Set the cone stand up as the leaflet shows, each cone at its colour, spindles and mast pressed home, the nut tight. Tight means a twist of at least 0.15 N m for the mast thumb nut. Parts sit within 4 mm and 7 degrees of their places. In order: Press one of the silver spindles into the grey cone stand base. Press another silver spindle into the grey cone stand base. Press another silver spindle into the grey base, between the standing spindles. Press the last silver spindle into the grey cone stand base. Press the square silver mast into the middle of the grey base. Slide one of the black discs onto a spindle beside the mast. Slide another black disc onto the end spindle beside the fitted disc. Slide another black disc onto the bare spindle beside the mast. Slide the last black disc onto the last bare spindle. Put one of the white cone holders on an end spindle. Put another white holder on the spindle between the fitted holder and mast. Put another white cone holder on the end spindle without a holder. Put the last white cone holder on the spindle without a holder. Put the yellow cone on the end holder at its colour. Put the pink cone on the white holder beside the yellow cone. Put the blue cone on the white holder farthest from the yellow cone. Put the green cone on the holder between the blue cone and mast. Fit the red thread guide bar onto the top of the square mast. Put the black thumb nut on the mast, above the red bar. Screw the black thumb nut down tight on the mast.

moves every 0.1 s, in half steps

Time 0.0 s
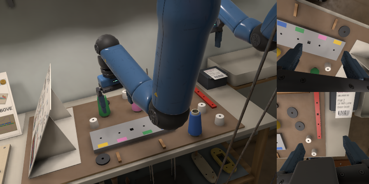C531 R569610517500600500590500544094e598575446 L467625436500600500410500456094e508587371

hold
L500502512504522505500
L501504532510558511500
L501506543512578515500
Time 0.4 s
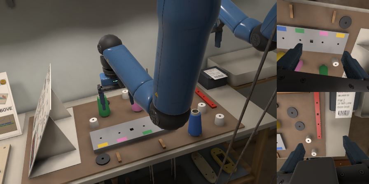C531 R569610517500600500590500544094e598575446 L467625440496600505401497483094e509587371

L502508546510584518460
L502508546508584521460
L502506546507582523460
L503506544504582527500
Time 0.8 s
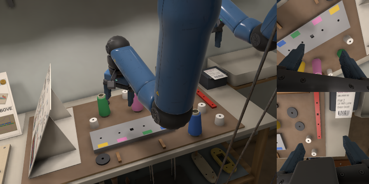C531 R569610517500600500590500544094e597575446 L467627451486598516413480544077e510587371

L501506543503582528460
L500506545502582530463
L500504545500580533500
L502504546498578537500
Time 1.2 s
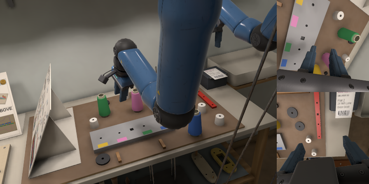C531 R569610517500600500590500544094e597575446 L467629461477593528461464585033e511587371

L503506544494578539500
L503506544493576541500
L502504546492574542500
L502504546490574546500
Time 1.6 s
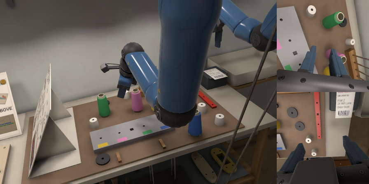C531 R569610517500600500590500544094e597575446 L468630471468586539526468591033e512587372

L503504544489572547500
L501504543486570548500
L501504543484568551500
L501502532490548539500
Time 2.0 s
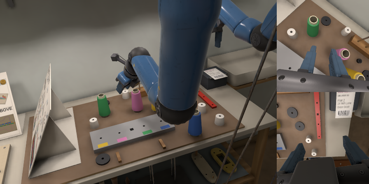C531 R569610517500600500590500544094e597575446 L468631480460578549575497566033e513586375

L501500513497520517500
hold
L501500498500500500500
hold
